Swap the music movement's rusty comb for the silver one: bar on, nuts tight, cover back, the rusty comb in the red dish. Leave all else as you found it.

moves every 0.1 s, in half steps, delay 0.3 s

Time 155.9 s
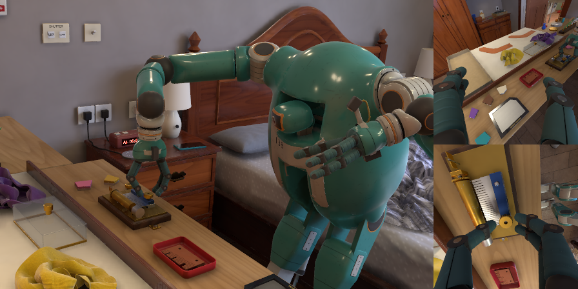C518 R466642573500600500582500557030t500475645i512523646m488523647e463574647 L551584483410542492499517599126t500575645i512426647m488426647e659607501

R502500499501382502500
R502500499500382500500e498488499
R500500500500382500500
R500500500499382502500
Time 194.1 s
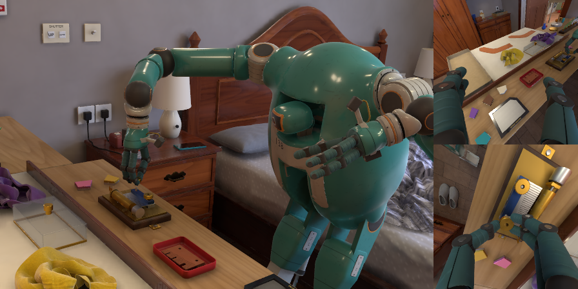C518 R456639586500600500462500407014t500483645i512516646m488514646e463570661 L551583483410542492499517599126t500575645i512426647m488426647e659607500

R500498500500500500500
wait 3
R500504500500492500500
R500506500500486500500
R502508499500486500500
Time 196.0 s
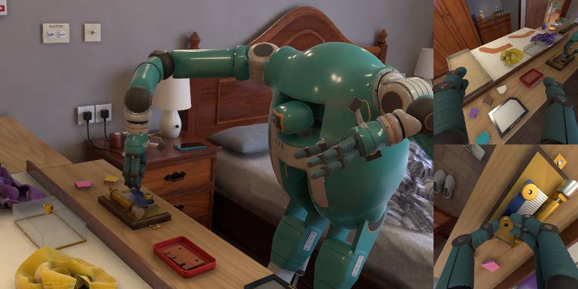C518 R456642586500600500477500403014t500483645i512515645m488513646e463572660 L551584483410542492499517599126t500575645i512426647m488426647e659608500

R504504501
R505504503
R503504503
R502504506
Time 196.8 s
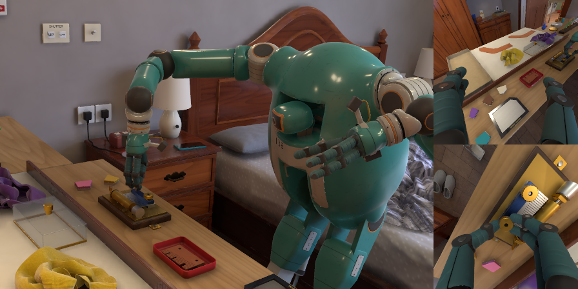C518 R457642586500600499477499403014t500483645i512515645m488513646e463572660 L551584483410542492499517599126t500575645i512426647m488426647e659607500

R494504502
R496504499
R497504497
R499500496
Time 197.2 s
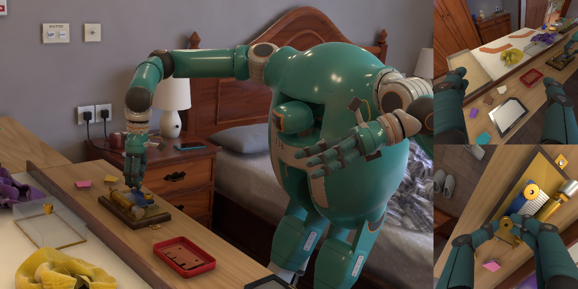C518 R456642587500600499477499403014t500483645i512515645m488513646e463572661 L551584483410542492499517599126t500575645i512426647m488426647e659607500

R502498499
R504498501
R502500501
R502502499
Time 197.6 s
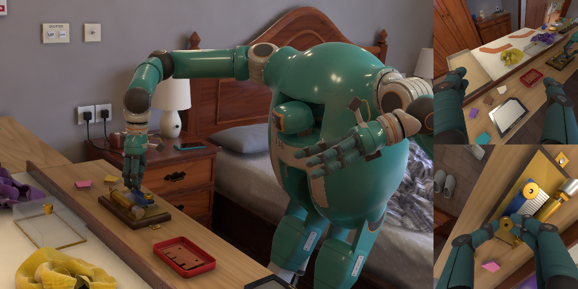C518 R456643586500600500477500403014t500483645i512515645m488513646e463572660 L551583483410542492499517599126t500575645i512426647m488426647e659607500

hold
hold
R502504499500550500500
R502506499499598498500
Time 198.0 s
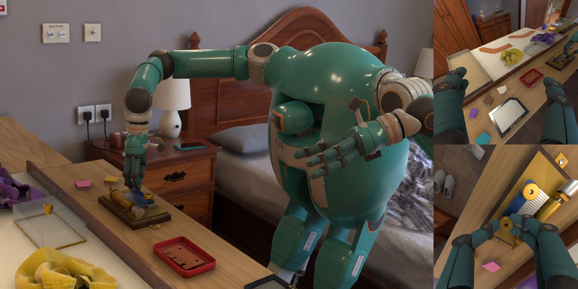C518 R456643586500600500477500403014t500483645i512515645m488513646e463572660 L551583483410542492499517599126t500575645i512426647m488426647e659607500

R502506499499616498500
R502502499499618498500
R502502499499618498500
R502502499499618498500
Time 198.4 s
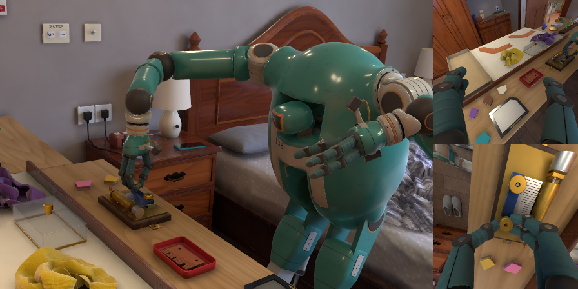C518 R456644586500600500435500424014t500483645i512515645m488513646e463573660 L551584483410542492499517599126t500575645i512426647m488426647e659607500

R501500498499618498500
R501502498501618498500
R499502498501618498500
R499500498500618500500e499502498
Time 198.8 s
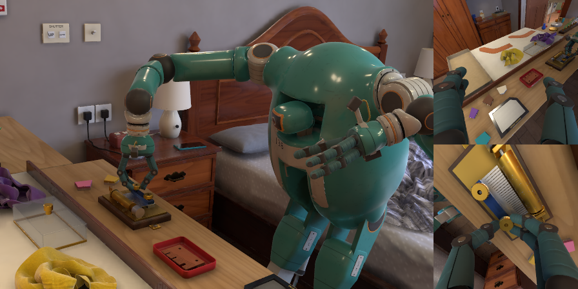C518 R457644586500600499400500503014t500483645i512515645m488513646e463575660 L551584483410542492499517599126t500575645i512426647m488426647e659607500

R499502498500618500500
R498502499499618498500
R498500499499618498500
R498500501500618500500
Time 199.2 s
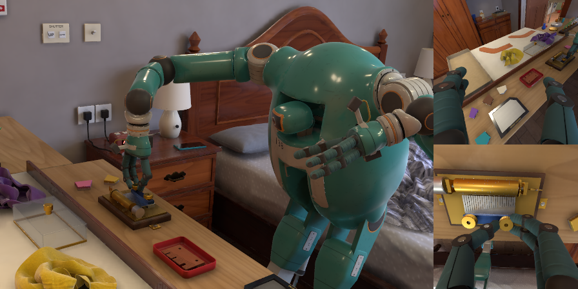C518 R457644586500600500440500580014t500483645i512515645m488513646e463577660 L551584483410542492499517599126t500575645i512426647m488426647e659608500

R498502501500618500500
R498502501499618498500
R498500501499618498500
R499502502501618498500
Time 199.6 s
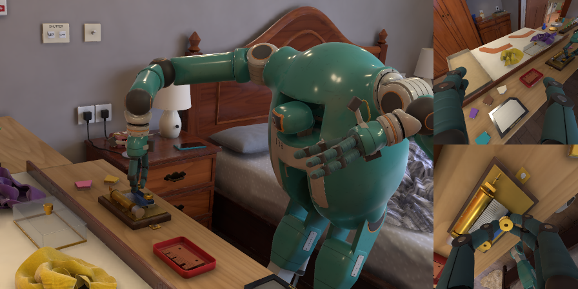C518 R457644586500600500525500597014t500483645i512515645m488513646e464578660 L551584483410542492499517599126t500575645i512426647m488426647e659608500

R499502502501618498500
R499502502500618500500
R499502504500618500500e503504503
R499502504499618498500
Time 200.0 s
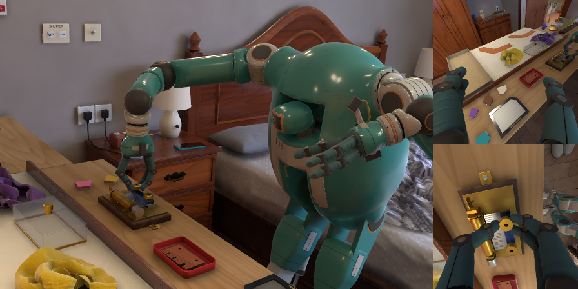C518 R456644586500600500591500541014t500483645i512515645m488513646e464581660 L551584483410542492499517599126t500575645i512426647m488426647e659608500

R499502504501618498500
R501502504501618498500t500514494i500488495m500490496
R501502504499618498500t500505499i500496499m500496499
R501502504500610500500t500499500i500501500m500501500
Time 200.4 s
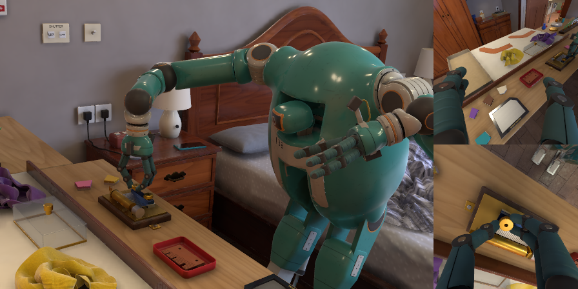C518 R456644586500600499589500455014t500483645i512515645m488513646e465582661 L551583483410542492499517599126t500575645i512426647m488426647e659607500

R501502504502568499500t500498500i500502500m500502500
R502502501t500496500i500502500m500502500
R500502500500504500500t500496500i500503500m500503500
R500500500t500495500i500505500m500506500
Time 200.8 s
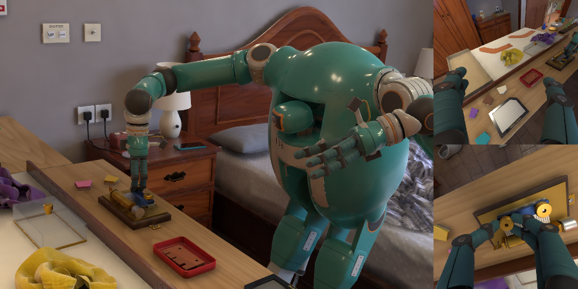C518 R456644586500600500527500404017t500482645i512517646m488516646e465585661 L551584483410542492499517599126t500575645i512426647m488426647e659607501

Ri500505501m500507500
Rt500498500i500503501m500505500
Rm500502500
R500498500500472500500
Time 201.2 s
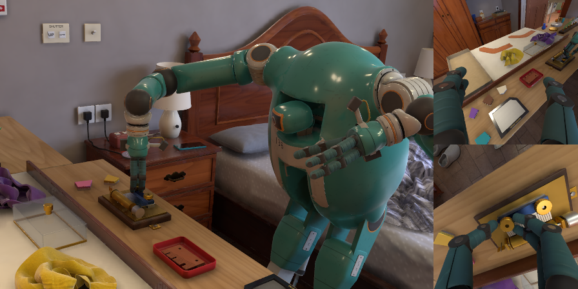C518 R456644586500600500523500403026t500477645i512521646m488520646e466586661 L551584483410542492499517599126t500575645i512426647m488426647e659607501

R499498498500426500500
R499496498500394500500
R498496499500384500500
R498496499501382502500
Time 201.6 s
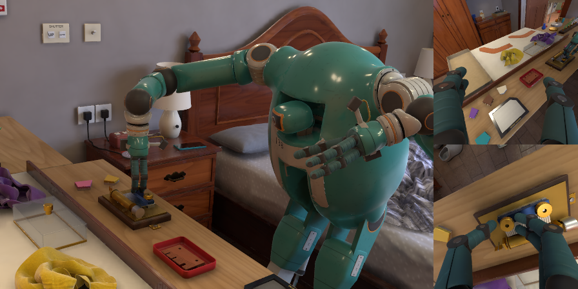C518 R456644586500600500539500408030t500476645i512523647m488524647e465585661 L551584483410542492499517599126t500575645i512426647m488426647e659607500

R499496498499382502500
R501498498500382500500
R499500498500382500500
R499500498501382502500
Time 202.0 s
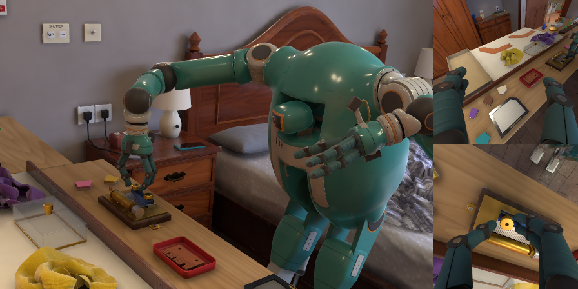C518 R456643586500600500596500471030t500476645i512523647m488524647e465583660 L551584483410542492499517599126t500575645i512426647m488426647e659607500

R499498498499382502500
R502500499500382500500
R502500499501382502500
R501500498499384502500
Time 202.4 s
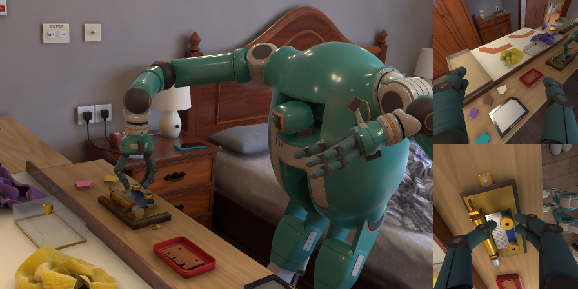C518 R456643585500600500582500557030t500476645i512523647m488524647e464580660 L551584483410542492499517599126t500575645i512426647m488426647e659607500

R502500499500382500500
R502500501500382500500
R500500500501382502500e498484501
R500500500501382502500
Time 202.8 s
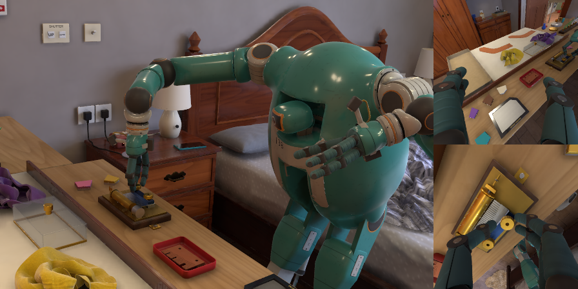C518 R456643585500600500508500600030t500476645i512523647m488524647e464578660 L551584483410542492499517599126t500575645i512426647m488426647e659607501

R500498500500382500500
R501502502500384500500
R501500502499382502500
R501500502499382502500
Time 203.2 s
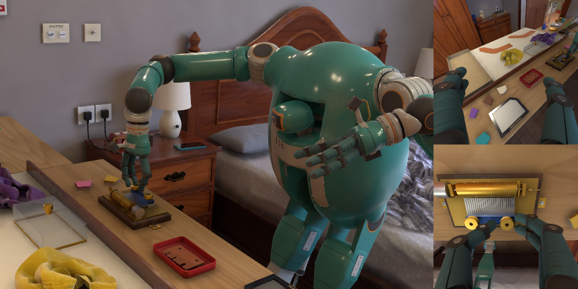C518 R457643585500600500427500568030t500476645i512523647m488524647e463576659 L551583483410542492499517599126t500575645i512426647m488426647e659607501

R500500500500384500500
R500502500500382500500
R500504500501382502500
R501504502501382502500t500504500i500495500m500495500
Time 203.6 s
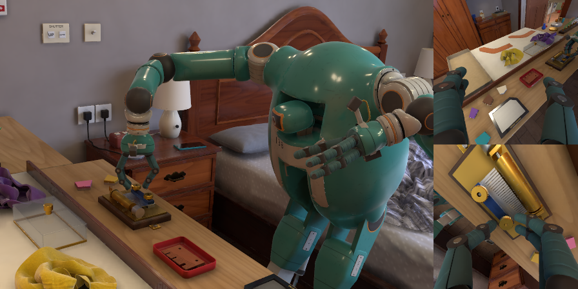C518 R457643586500600500401500486030t500476645i512523647m488524647e463574660 L551584483410542492499517599126t500575645i512426647m488426647e659607501

R501504502501382502500
R498502501500408500500t500504500i500495500m500495500
R498500501500456500500t500504500i500495500m500495500
R500500500t500504500i500495500m500495500
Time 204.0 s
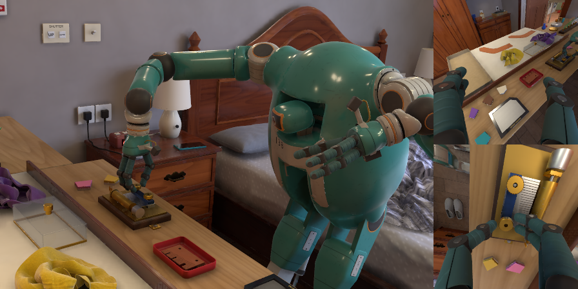C518 R457644586500600500449500414027t500477645i512521647m488522647e463574660 L551584483410542492499517599126t500575645i512426647m488426647e659607501

Rt500499500i500495500m500495500
Ri500499500m500495500
R500500500500526500500t500504499i500497499m500497499
R500502500499574498500t500512496i500493497m500494497
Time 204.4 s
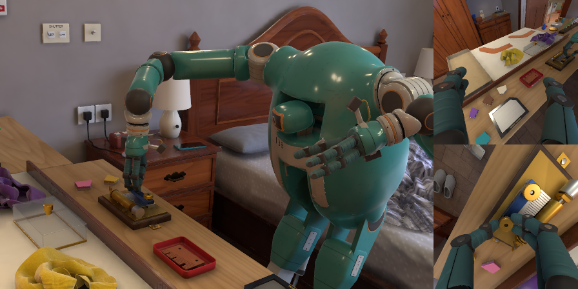C518 R456644586500600500478500403018t500481645i512516647m488517647e463573660 L551584483410542492499517599126t500575645i512426647m488426647e659607501

R502502499499608498500t500514495i500491496m500491496
R502500499500616500500t500512496e499500498
R501500498500618500500t500512495i500490496m500490496
R501500498499618498500t500513495m500489496
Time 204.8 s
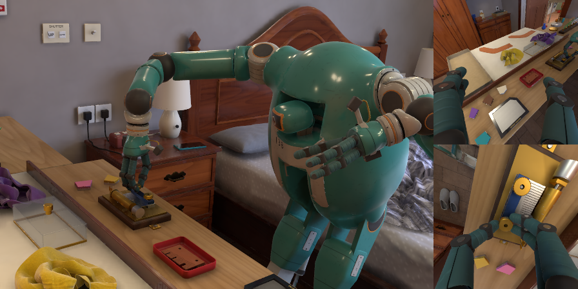C518 R457644586500600500444500417016t500481645i512514646m488515646e463574660 L551584483410542492499517599126t500575645i512426647m488426647e659607501

R499500498499618498500i500489496
R499500498499618498500t500515494i500488495m500487495
R499500498499618498500t500516494i500487495
R499500498499618498500
